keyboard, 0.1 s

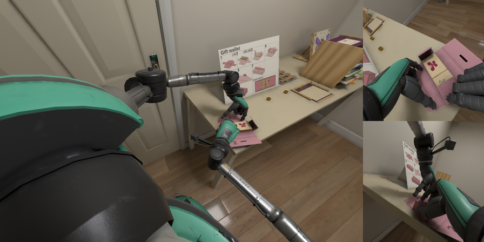R 169 474 373, 18 69 70, 57 -66 50, 7, tips 15 31 124, 16 62 125, 6 44 75, -9 40 66, -22 39 60. L 238 487 427, -24 95 -21, -97 -25 0, 67, tips 15 13 123, 15 -97 126, 7 -43 75, -10 -40 66, -21 -39 60. Base. Head 45 45. Camera 515, -5 75 66, 100 7 0

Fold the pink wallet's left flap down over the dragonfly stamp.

R> x1 L> x2
